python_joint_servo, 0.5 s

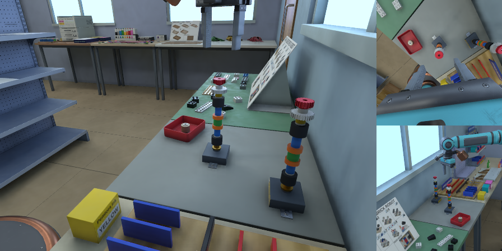R joints -35 11 80 0 89 153, 647 407 301, 0 0 -100, 88 -48 0, 70. Camera 725 -127 351, -26 87 -43, 96 28 -2
arm.servo_j([-0.607, 0.198, 1.393, 0.001, 1.548, 2.673])
arm.gripper.move(0.070)

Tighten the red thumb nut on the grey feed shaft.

finish()
